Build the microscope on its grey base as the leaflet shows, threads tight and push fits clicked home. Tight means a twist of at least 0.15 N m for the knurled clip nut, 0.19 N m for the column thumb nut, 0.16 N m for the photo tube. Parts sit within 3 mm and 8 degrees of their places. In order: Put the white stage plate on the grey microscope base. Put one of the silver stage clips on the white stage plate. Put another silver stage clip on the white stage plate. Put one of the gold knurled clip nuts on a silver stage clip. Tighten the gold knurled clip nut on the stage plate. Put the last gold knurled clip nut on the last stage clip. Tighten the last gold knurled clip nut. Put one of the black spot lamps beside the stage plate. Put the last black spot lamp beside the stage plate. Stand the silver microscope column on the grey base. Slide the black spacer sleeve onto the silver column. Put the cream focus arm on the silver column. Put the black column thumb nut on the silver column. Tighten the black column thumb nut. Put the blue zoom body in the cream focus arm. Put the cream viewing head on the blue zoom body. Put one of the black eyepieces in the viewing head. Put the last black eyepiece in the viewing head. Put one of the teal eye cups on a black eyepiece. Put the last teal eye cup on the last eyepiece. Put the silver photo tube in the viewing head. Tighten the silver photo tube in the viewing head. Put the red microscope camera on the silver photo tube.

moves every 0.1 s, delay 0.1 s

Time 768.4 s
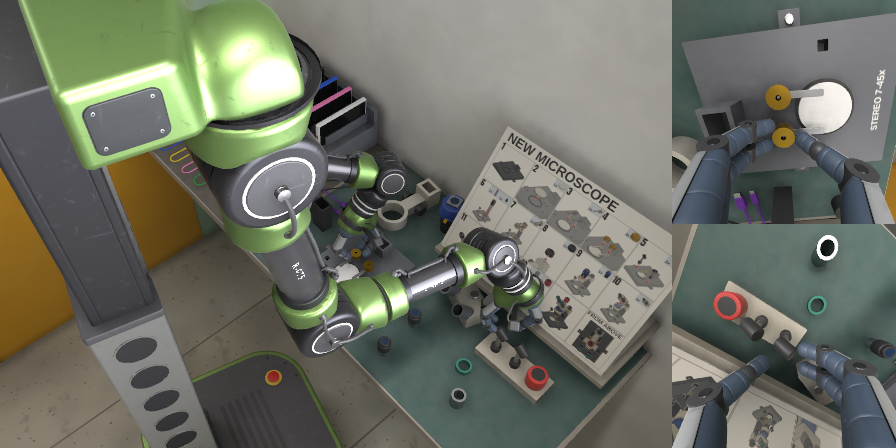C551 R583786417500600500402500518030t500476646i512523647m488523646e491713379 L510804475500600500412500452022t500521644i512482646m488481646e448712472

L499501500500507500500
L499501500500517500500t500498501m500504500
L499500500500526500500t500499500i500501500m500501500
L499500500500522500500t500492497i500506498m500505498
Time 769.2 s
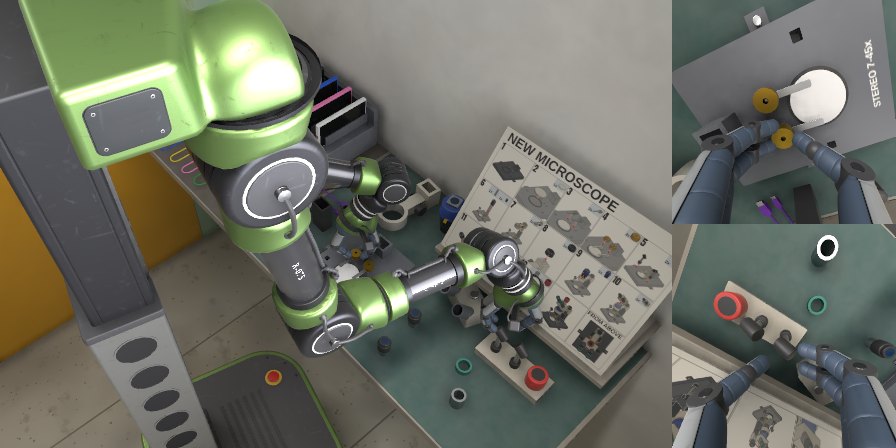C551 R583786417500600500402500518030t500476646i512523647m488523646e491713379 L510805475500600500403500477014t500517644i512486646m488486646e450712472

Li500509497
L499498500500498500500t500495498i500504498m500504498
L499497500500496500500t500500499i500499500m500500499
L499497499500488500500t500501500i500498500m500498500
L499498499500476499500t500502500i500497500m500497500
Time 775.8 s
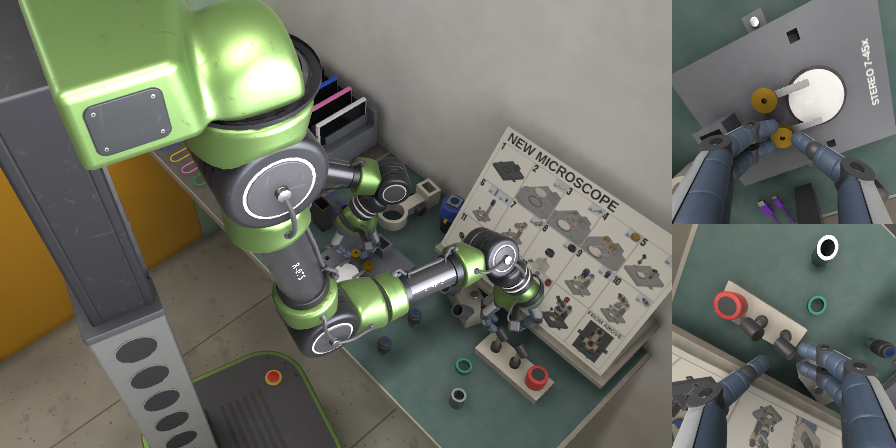C551 R583786417500600500402500518030t500476646i512523647m488523646e491713379 L510805475500600500402500479014t500516644i512485645m488485645e449712472

hold
L500498500500499500500t500493498i500505499m500505499
L500497500500496500500t500500499i500500501m500500501
L500496500500488499500t500501500i500499500m500498500
L500498499500476499500t500501499i500498499
L499499499500473500500
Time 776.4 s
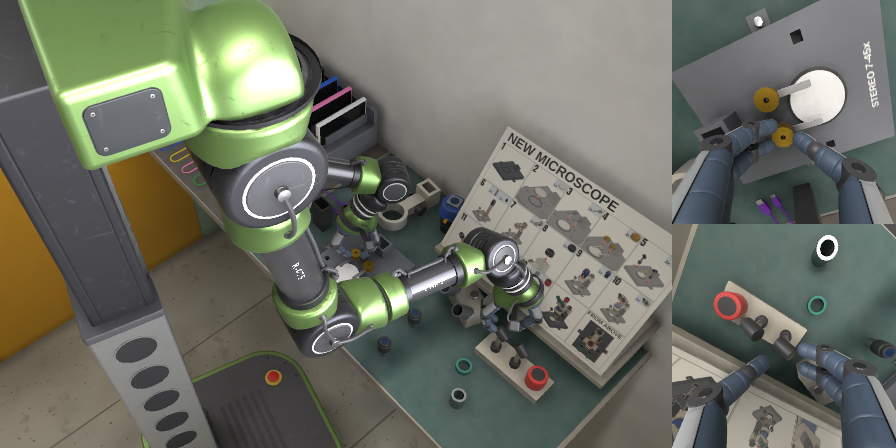C551 R583786417500600500402500518030t500476646i512523647m488523646e491713379 L510804475500600500403500474017t500518644i512484646m488484646e449712472

L499500499500480500500
L499500500
Lt500500501
hold
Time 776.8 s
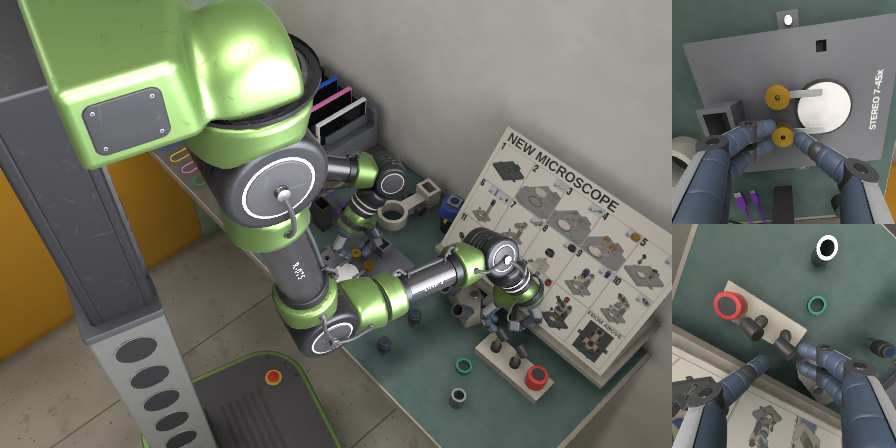C551 R583786417500600500402500518030t500476646i512523647m488523646e491713379 L510804475500600500412500452019t500519643i512483645m488483646e448712472

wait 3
L499500500
L499501500t500499499
hold
hold
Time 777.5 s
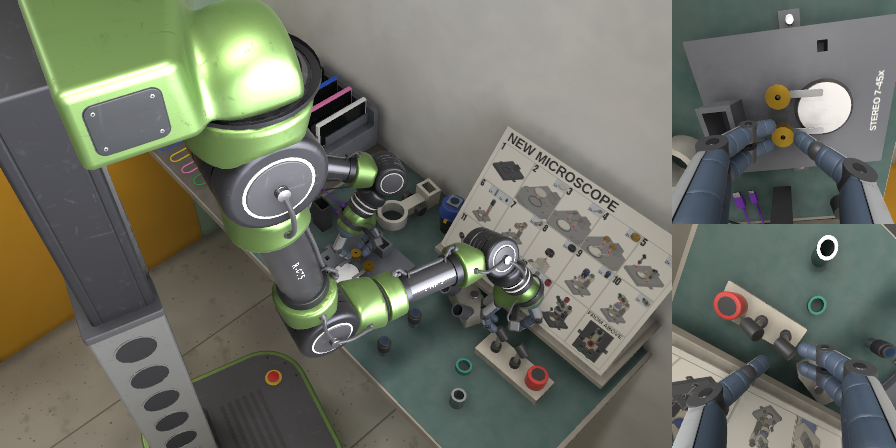C551 R583786417500600500402500518030t500476646i512523647m488523646e491713379 L510804475500600500413500451019t500519644i512483645m488483646e447712472

hold
L499500500500503500500t500504502i500501501m500498501
L499501500500507500500i500502501
L499501500500518500500
L499500500500526500500t500499500i500501500m500502500
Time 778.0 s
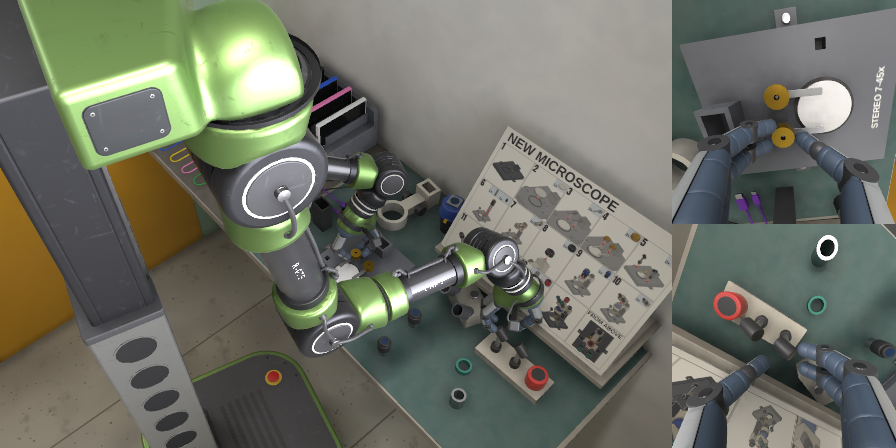C551 R583786417500600500402500518030t500476646i512523647m488523646e491713379 L510805475500600500409500459023t500522645i512484646m488481647e448712472

L499500500500522500500t500491497i500505498m500507498
L499500500500513500500t500485494i500510496m500511496
Lt500485494i500511496m500511496
L499499500t500492498i500508498m500507498
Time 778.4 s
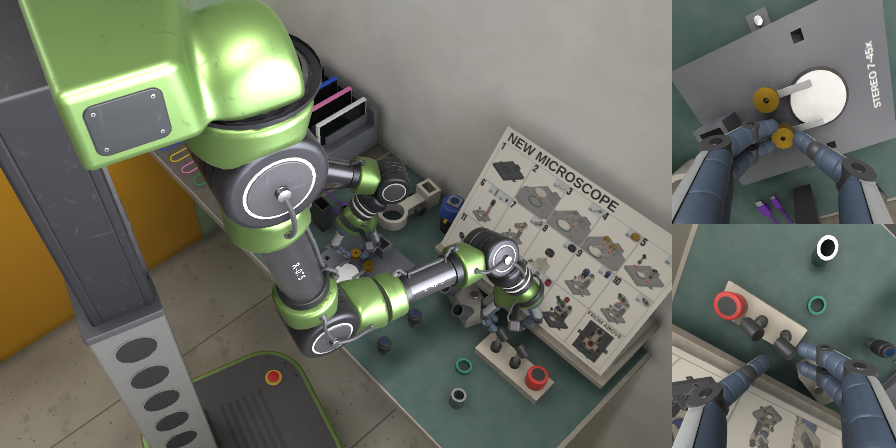C551 R583786417500600500402500518030t500476646i512523647m488523646e491713379 L510805475500600500403500477015t500517643i512485645m488486645e449712472

hold
hold
L499498500500497500500t500496499i500504499m500503499
L499497499500492500500t500500499i500500499m500500499
L499497499500481500500t500501500i500498500m500498500
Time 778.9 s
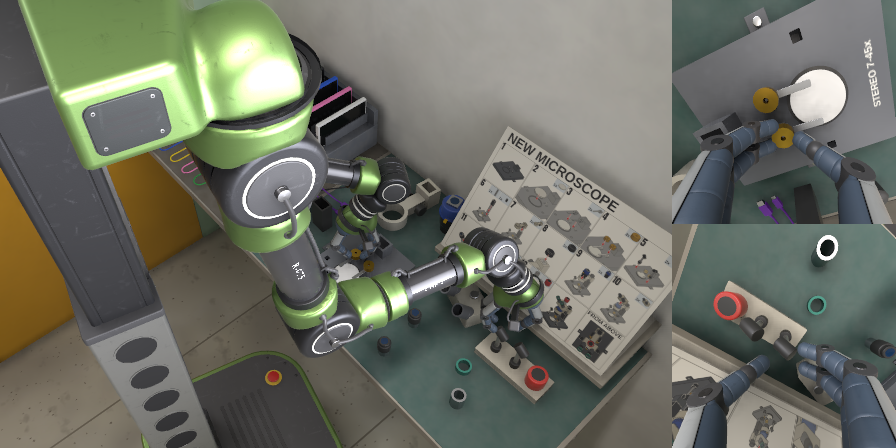C551 R583786417500600500402500518030t500476646i512523647m488523646e491713379 L510805475500600500403500477015t500518644i512485646m488486646e449712472

L499498499500472500500t500501499
L499499500500476500500
L499500500500486500500
hold
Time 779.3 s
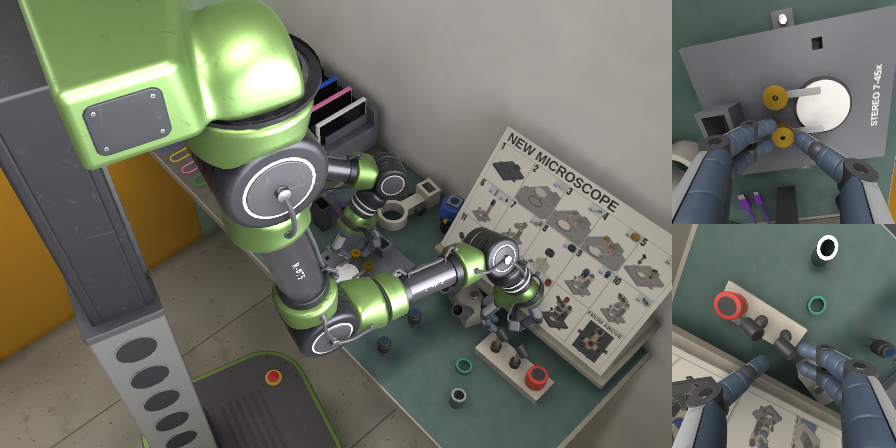C551 R583786417500600500402500518030t500476646i512523647m488523646e491713379 L510804475500600500411500454019t500520644i512483646m488483646e448712472

Li500500499
Lm500501499
hold
L499500500500502500500t500499502i500502501m500498501
L499501500500504500500
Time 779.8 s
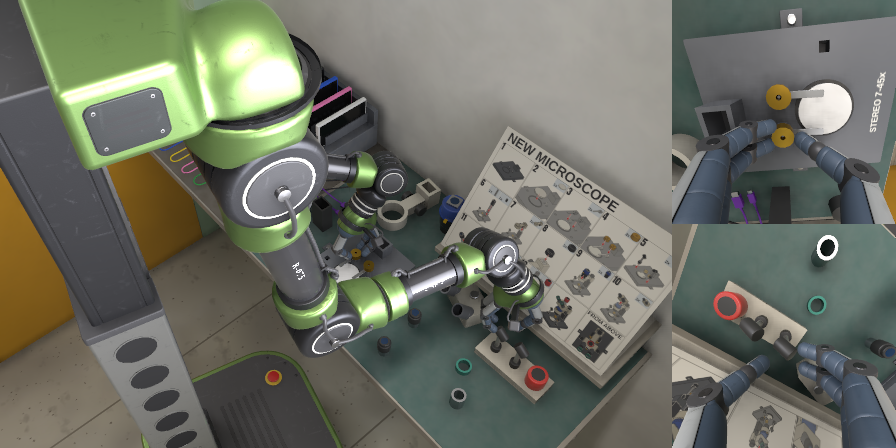C551 R583786417500600500402500518030t500476646i512523647m488523646e491713379 L510804475500600500414500450020t500520643i512483645m488483645e447712472

L499501500500513500500i500503501m500498501
L499500500500526500500t500497499i500502499m500503499
L499500500500529500500t500493497i500505498m500507498
L499500500500521500500t500495498i500504498m500505499
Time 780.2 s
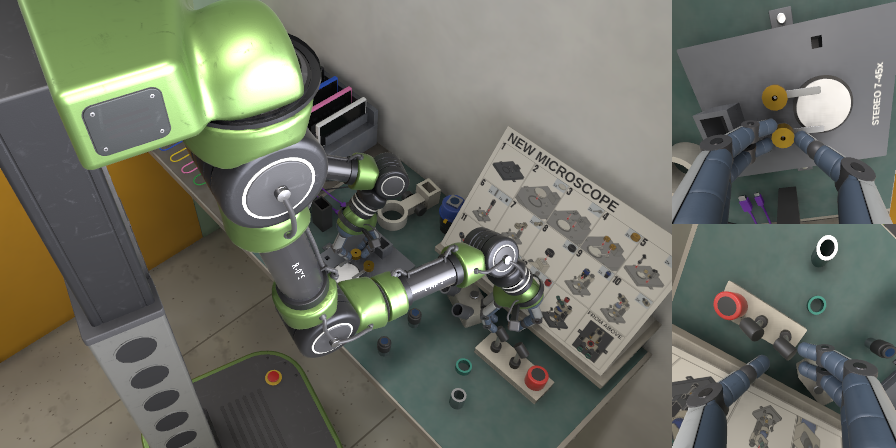C551 R583786417500600500402500518030t500476646i512523647m488523646e491713379 L510805475500600500407500462020t500519645i512484647m488482646e449712472

Lt500493498i500507498m500506499
Lt500492497i500508497m500506498
Lt500490496i500508497m500507497
Lm500507498
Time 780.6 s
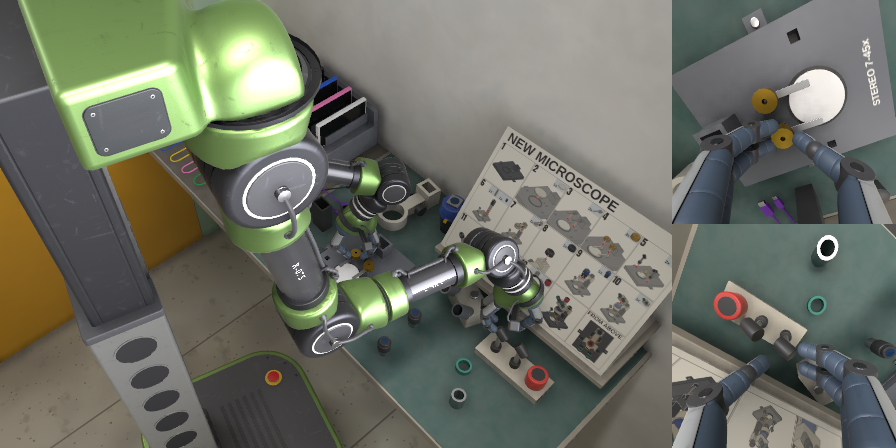C551 R583786417500600500402500518030t500476646i512523647m488523646e491713379 L510805475500600500402500480015t500518644i512486646m488485646e449712472

L499499500t500493497i500506498m500505498
L499497500500497500500t500498500i500502500m500502500
L499496500500492500500t500501500i500499500m500499500
L499497500500481500500t500502500i500498500m500498500
L499499499500472500500t500502500i500498500m500498500
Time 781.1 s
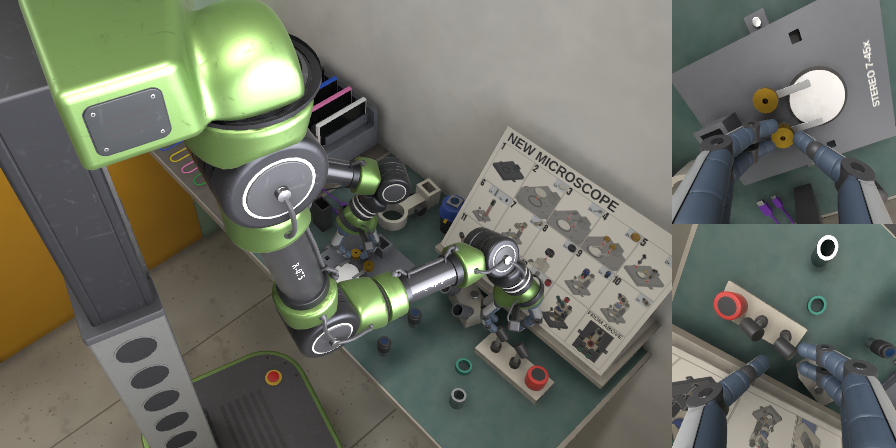C551 R583786417500600500402500518030t500476646i512523647m488523646e491713379 L510804475500600500403500474018t500519645i512485646m488484646e449712472

L499500499500476500500
L499500500
Lt500499500
hold
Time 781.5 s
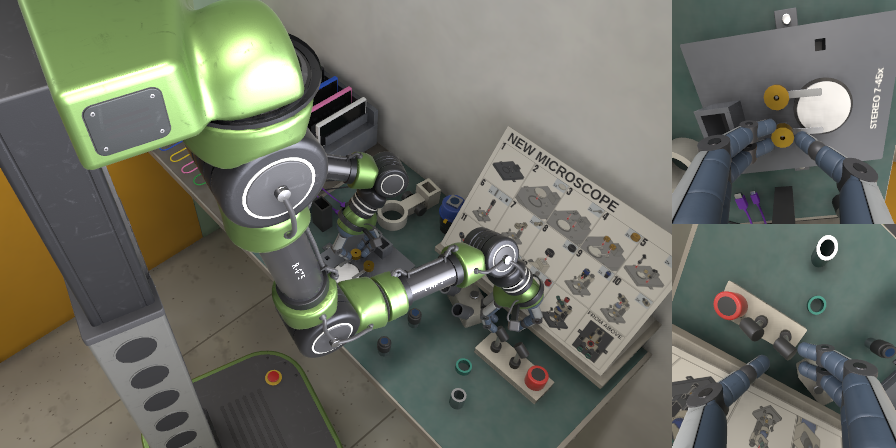C551 R583786417500600500402500518030t500476646i512523647m488523646e491713379 L510804475500600500412500452020t500520645i512483646m488482646e448712472

hold
L499500500500503500500t500497501i500503501m500504501
L499501500500507500500
L499501500500517500500t500499499i500502499m500501499
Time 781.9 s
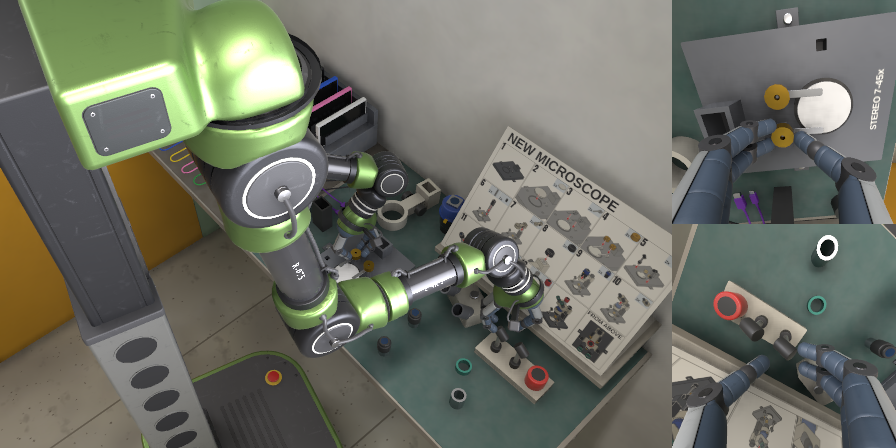C551 R583786417500600500402500518030t500476646i512523647m488523646e491713379 L510804475500600500412500453019t500519645i512483647m488483647e448712472

L499501500500525500500t500492496i500507496m500505497
L499501500500522500500t500486494i500511495m500509496
L499500500500513500500t500485494i500512495m500510496
Li500512495m500510496
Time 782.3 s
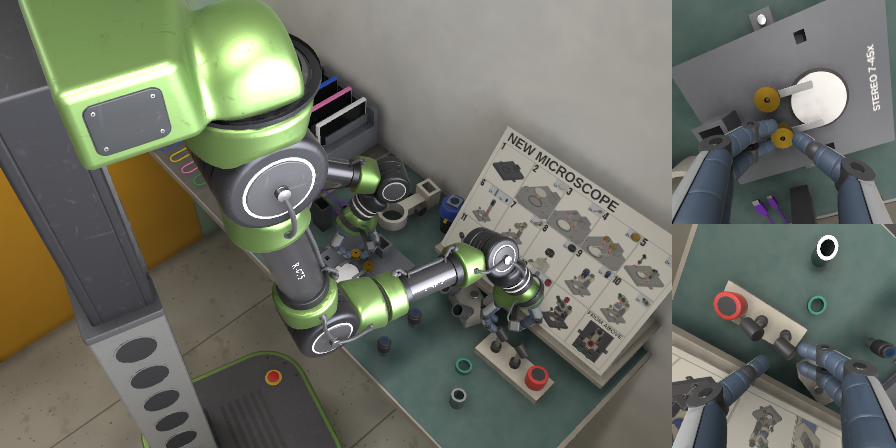C551 R583786417500600500402500518030t500476646i512523647m488523646e491713379 L510805475500600500403500475015t500517644i512485646m488485646e449712472

Li500512496
hold
hold
L500497500500497500500t500493498i500506498m500505499
L500496500500493500500t500499500i500500499m500500501
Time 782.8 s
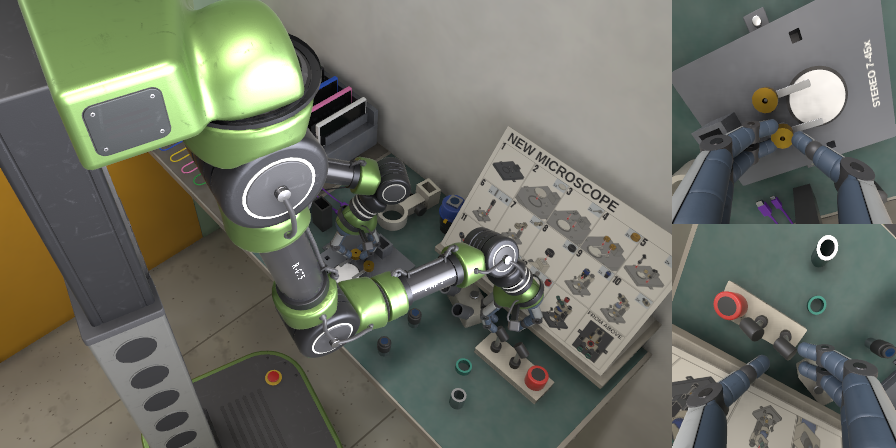C551 R583786417500600500402500518030t500476646i512523647m488523646e491713379 L510805475500600500403500477014t500517644i512485646m488485645e449712472

L500497499500482500500t500501500i500498500m500499500
L500498499500473500500t500502499i500498499m500498499
L499499499500476500500t500501499i500499500
Li500499500
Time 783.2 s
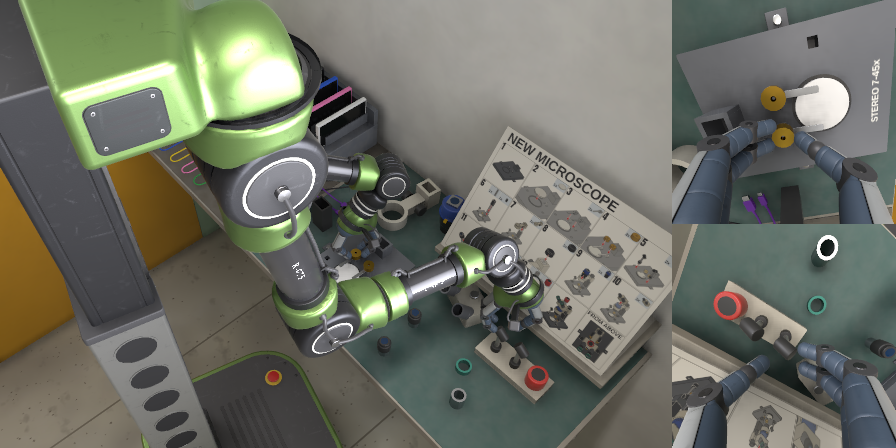C551 R583786417500600500402500518030t500476646i512523647m488523646e491713379 L510804475500600500410500457020t500520644i512483646m488483646e448712472

hold
Lt500499500
hold
hold
L499500500500502500500t500499502i500503501m500499501
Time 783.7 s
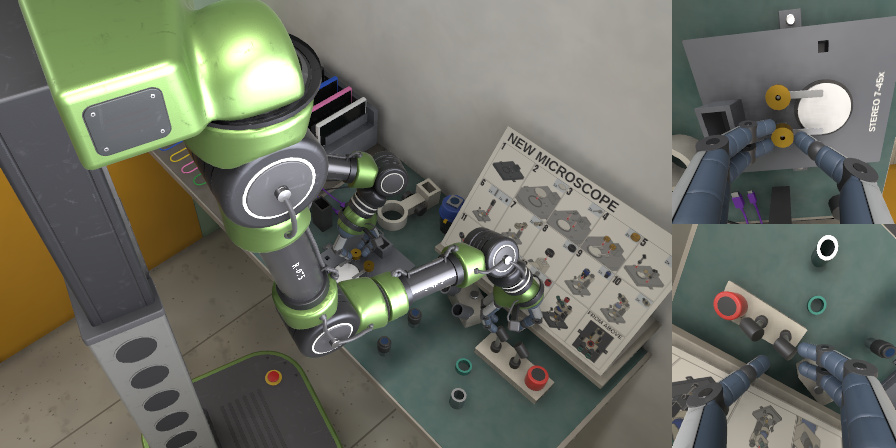C551 R583786417500600500402500518030t500476646i512523647m488523646e491713379 L510804475500600500413500450020t500519644i512483646m488482645e448712472

L499501500500507500500m500498501
L499501500500519499500t500497501i500503501
L499501501500530499500t500498499i500501499m500502500
L499500500500526500500t500494497i500504498m500505499
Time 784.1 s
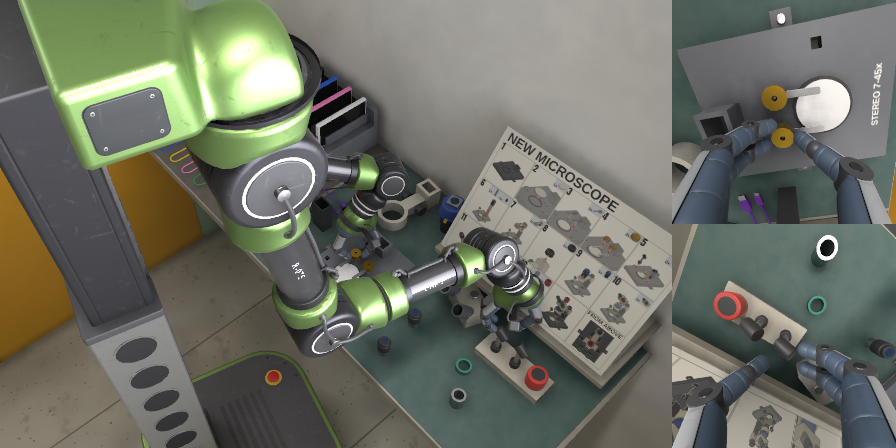C551 R583786417500600500402500518030t500476646i512523647m488523646e491713379 L510805475500600500408500462020t500519646i512484647m488481646e448712472

Lt500492496i500507497m500507498
hold
Lt500492497i500507498m500505498
Lt500491497m500506498
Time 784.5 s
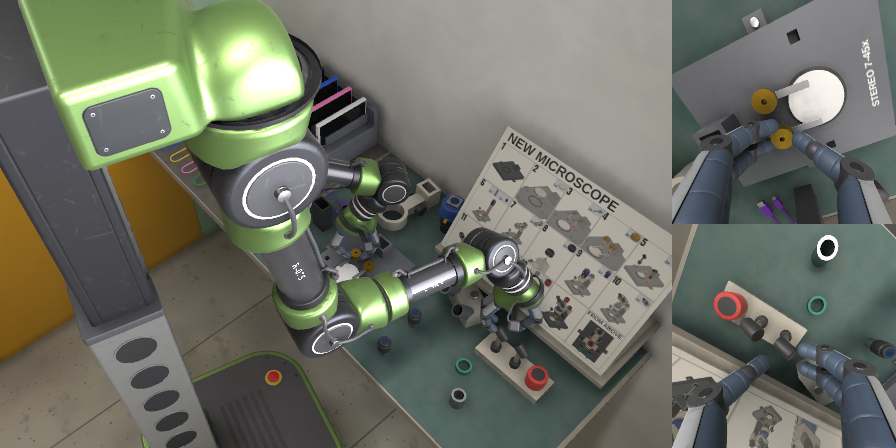C551 R583786417500600500402500518030t500476646i512523647m488523646e491713379 L510805475500600500402500479015t500517644i512485646m488484645e449712472

Lt500490496i500508497m500507498
L500498501500499500500t500495498i500504499m500503499
L500497501500496500500t500501500i500499500m500499500
L500497500500488500500t500502500i500498500m500498500
L499498500500476500500t500502500i500497500m500497500
L499499499500473500500m500498500
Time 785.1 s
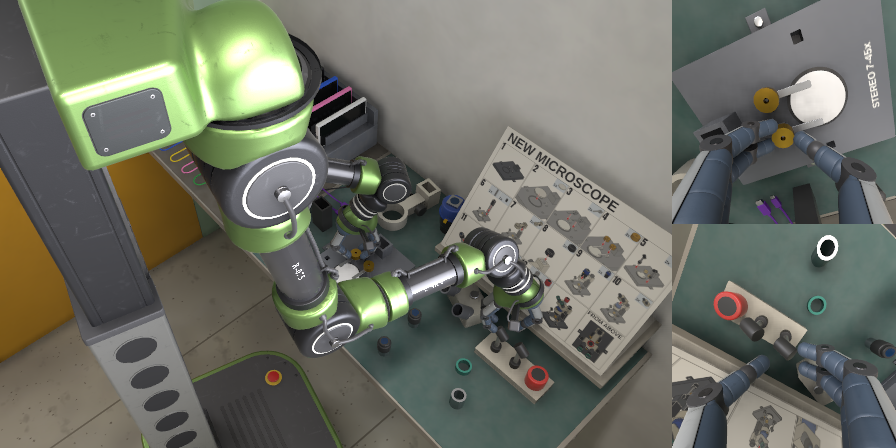C551 R583786417500600500402500518030t500476646i512523647m488523646e491713379 L510805475500600500403500474019t500519645i512484646m488483646e449712472

L499500500500481500500
L499500499500491500500
hold
hold
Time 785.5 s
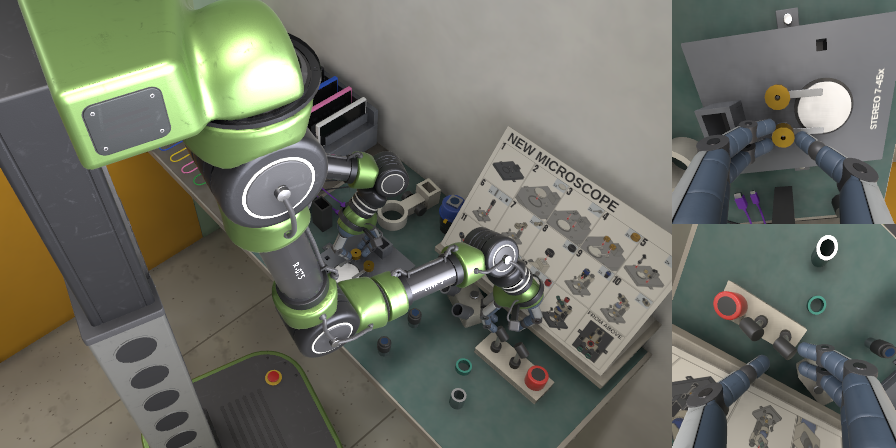C551 R583786417500600500402500518030t500476646i512523647m488523646e491713379 L510804475500600500412500452021t500520645i512482646m488481646e448712472

L499499500i500498500m500499500
Lt500498501i500503500m500502501
L499500500500503500500t500497501i500504500m500503501
L499501500500507500500t500497501
L499501500500517499500t500499500i500499500m500501500
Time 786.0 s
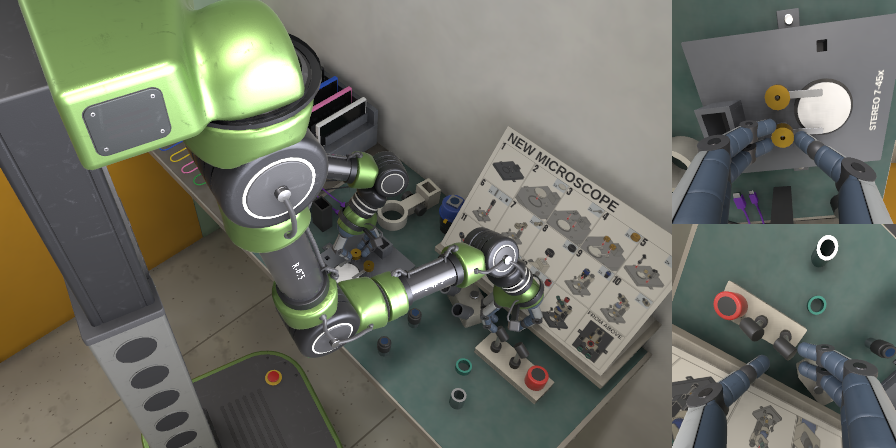C551 R583786417500600500402500518030t500476646i512523647m488523646e491713379 L510804475500600500412500453019t500519646i512484646m488483647e448712472

L499501500500526499500t500493497i500504498m500504498
L499500500500522500500t500487494i500509496m500509496
L499500500500513500500t500486494i500511496m500509496
Lt500490496i500508498m500507498
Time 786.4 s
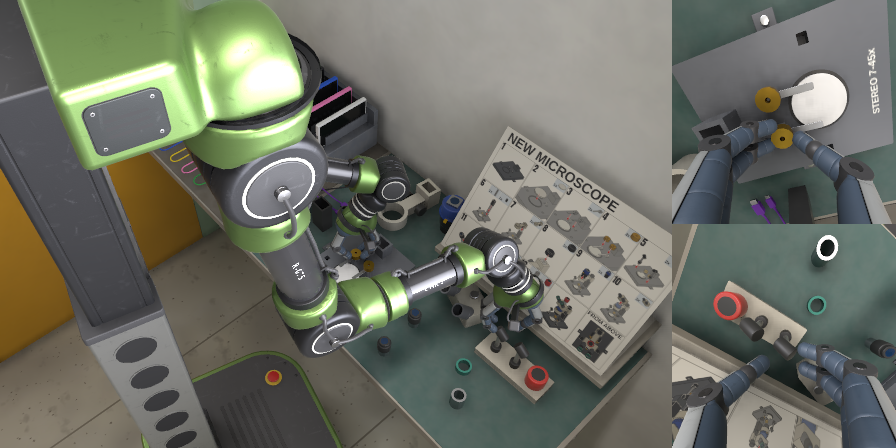C551 R583786417500600500402500518030t500476646i512523647m488523646e491713379 L510805475500600500404500473016t500517645i512484646m488484646e449712472

hold
hold
L500498500500497500500t500493497i500506498m500505498
L500497500500493500500t500498499i500502499m500502499
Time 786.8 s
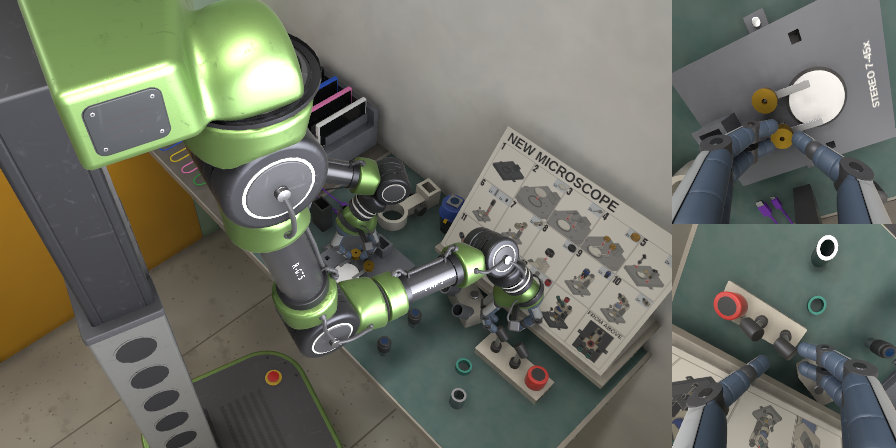C551 R583786417500600500402500518030t500476646i512523647m488523646e491713379 L510805475500600500403500477015t500517644i512485646m488484646e449712472

L500497500500481500500t500501500i500499500m500499500
L500498500500472500500t500501500i500498500m500498500
L499499500500476500500t500501500i500497500m500497500
L499499500500486500500m500498500
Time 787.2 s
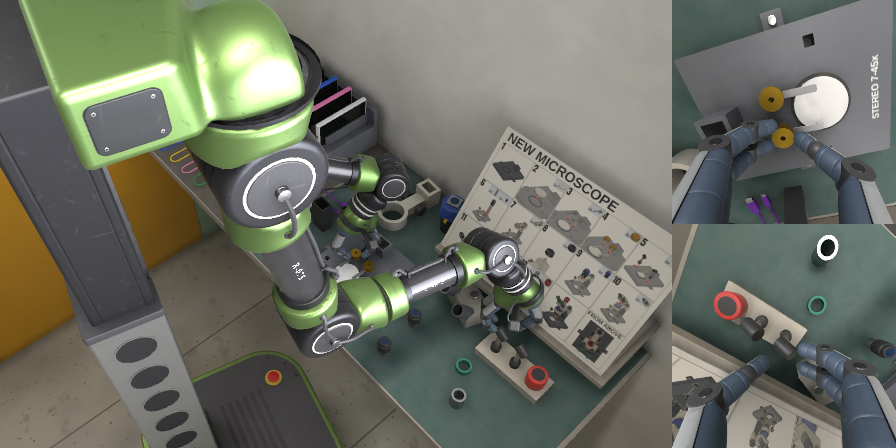C551 R583786417500600500402500518030t500476646i512523647m488523646e491713379 L510804475500600500408500460019t500519645i512484646m488483646e448712472

hold
hold
hold
L499501500500503500500t500497501i500503501m500503501
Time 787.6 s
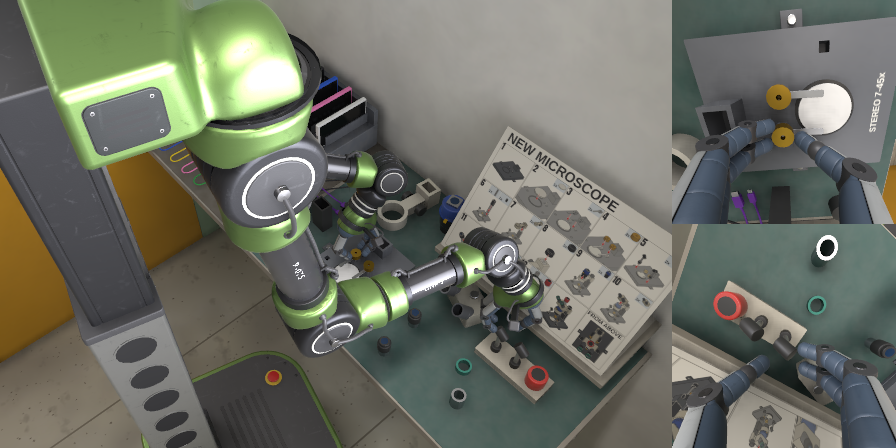C551 R583786417500600500402500518030t500476646i512523647m488523646e491713379 L510804475500600500414500449021t500520645i512482646m488481646e447712472

L499501500500508500500t500496501i500504501m500504501
L499501500500520500500t500501500i500504500m500504500
L499500500500530500500t500497499i500502499m500502499
L499501500500526500500t500489495i500506497m500506497
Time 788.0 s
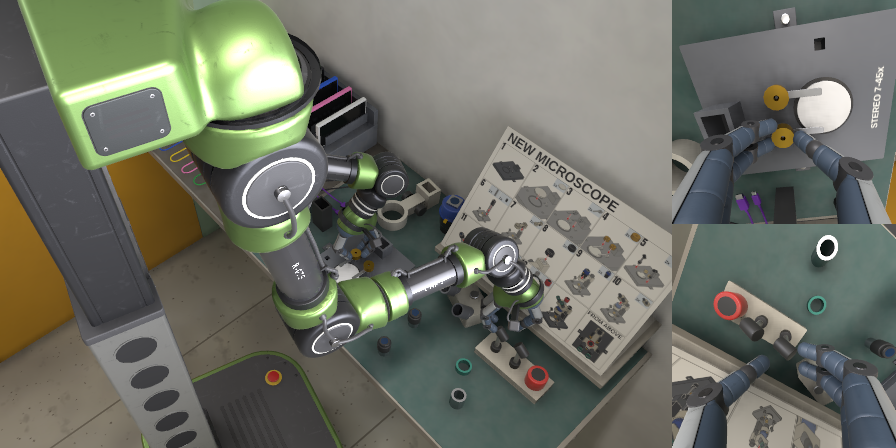C551 R583786417500600500402500518030t500476646i512523647m488523646e491713379 L510805475500600500409500458018t500519646i512484647m488483647e448712472

L499500500t500483493i500510496m500510496
Lt500485494m500508497
Lt500488496i500508497m500507498
Lt500487495i500509497m500508497
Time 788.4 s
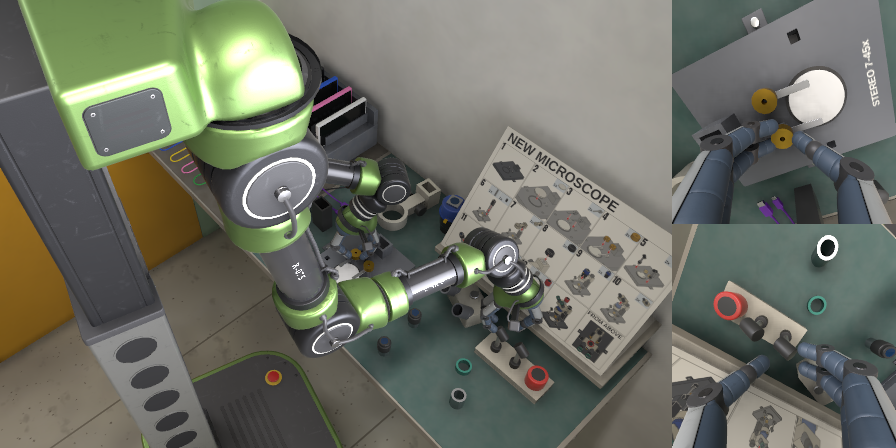C551 R583786417500600500402500518030t500476646i512523647m488523646e491713379 L510805475500600500402500479015t500517645i512485646m488485646e449712472

Lt500486494i500510496m500510496
L500498500500499500500t500493497i500505498m500505498
L500497500500496500500t500500501i500499500m500500501
L500497500500488500500t500501500i500498500m500498500
L499498500500475500500t500502500i500497500m500497500
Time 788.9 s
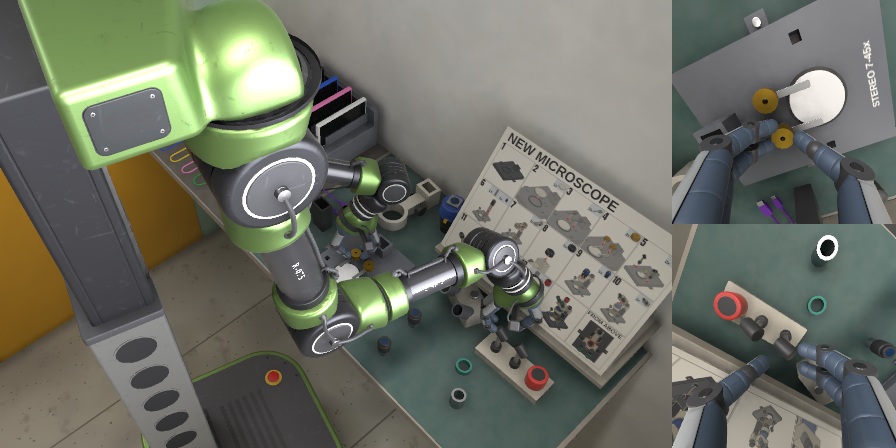C551 R583786417500600500402500518030t500476646i512523647m488523646e491713379 L510805475500600500403500477018t500519645i512484646m488484646e449712472

L499499500500473500500t500501499
L499500500500481500500i500498500m500498500
L499500499500491500500
hold
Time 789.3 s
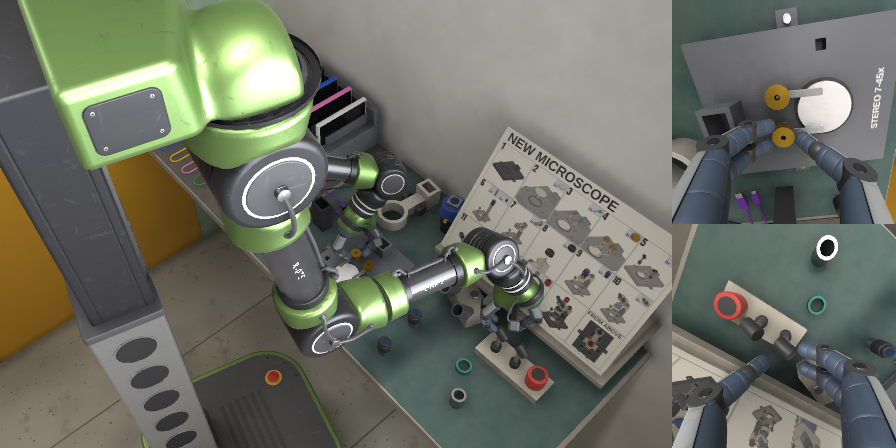C551 R583786417500600500402500518030t500476646i512523647m488523646e491713379 L510804475500600500412500452022t500520645i512482646m488481646e448712472

Li500498500m500499500
Lt500501500
Lt500498501i500503501m500503501
L499500500500503500500t500497501m500504501
L499501500500507500500i500505500m500505500
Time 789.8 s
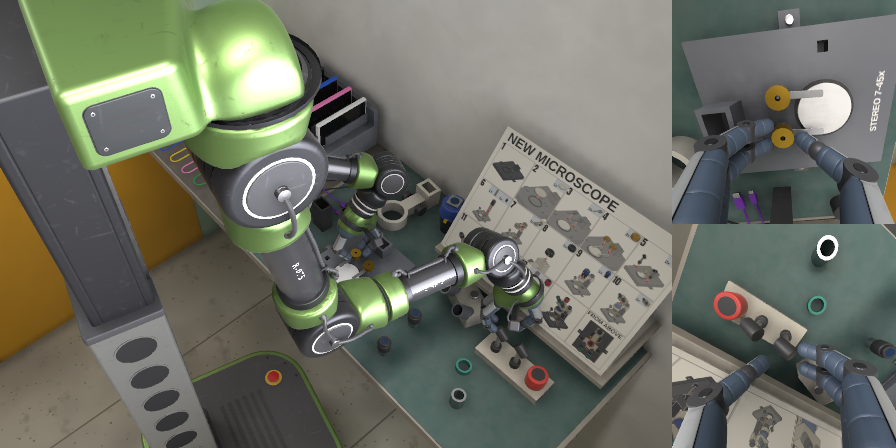C551 R583786417500600500402500518030t500476646i512523647m488523646e491713379 L510804475500600500413500451023t500520645i512481646m488481647e448712472

L499501500500518500500t500499500i500501499m500502499
L499500500500526500500t500494498i500505498m500506498
L499500500500522500500t500487494i500509496m500510496
L499500500500513500500t500483492i500513495m500513495
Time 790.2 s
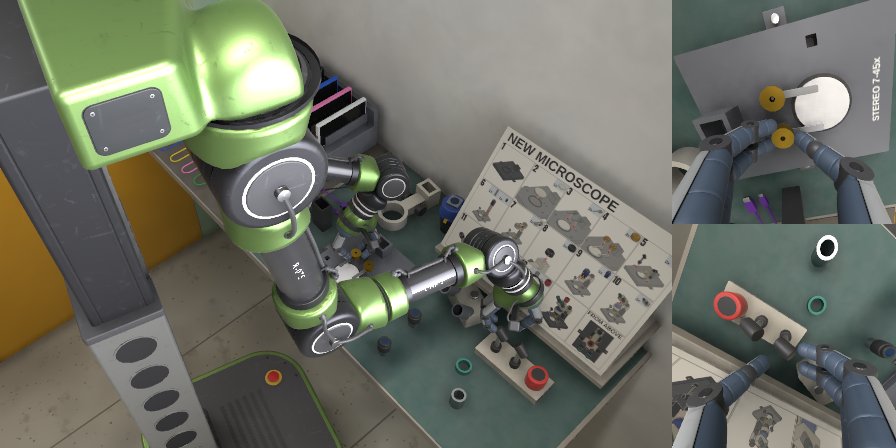C551 R583786417500600500402500518030t500476646i512523647m488523646e491713379 L510805475500600500404500471017t500518645i512485646m488484647e449712472

Lt500484493
hold
Lt500490496i500507498m500509497
hold
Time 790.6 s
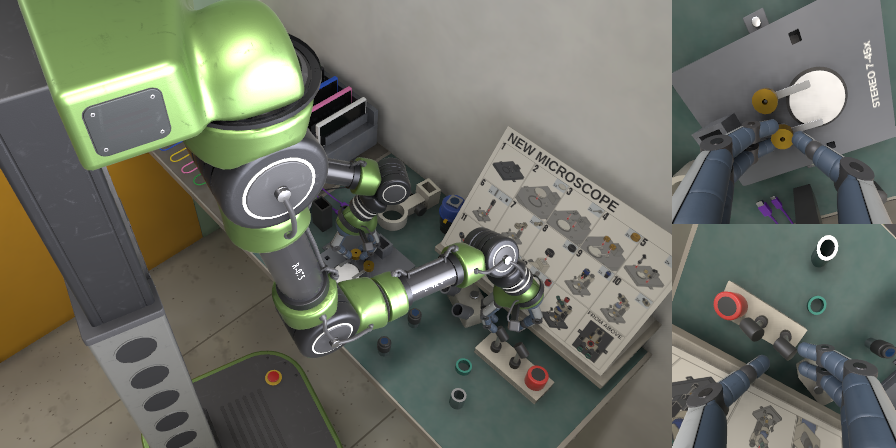C551 R583786417500600500402500518030t500476646i512523647m488523646e491713379 L510805475500600500403500478015t500517645i512486646m488484646e449712472

L499498500500498500500t500495498i500504499m500505499
L499497500500496500500t500499500i500501500m500501500
L499497500500487500500t500501500i500499500m500499500
L499498500500475500500t500502500i500497500m500497500
L499499500500473500500
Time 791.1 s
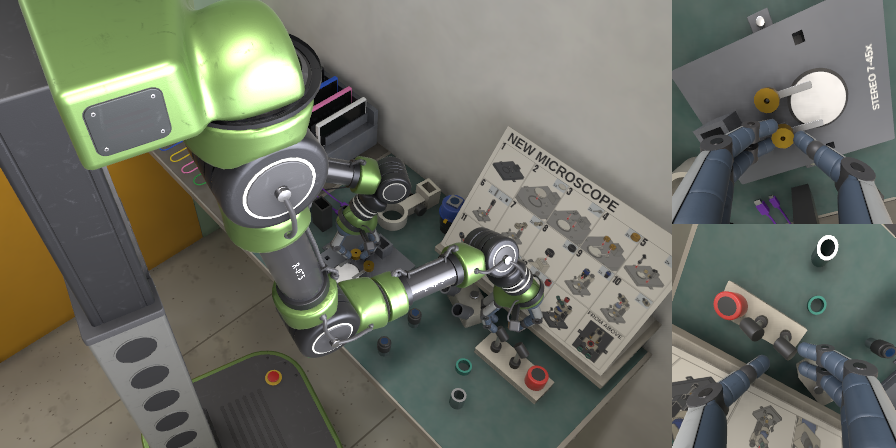C551 R583786417500600500402500518030t500476646i512523647m488523646e491713379 L510804475500600500405500469019t500519645i512484646m488483647e449712472

L499500500500481500500
Li500498500m500498500
Lt500501500i500497500
hold
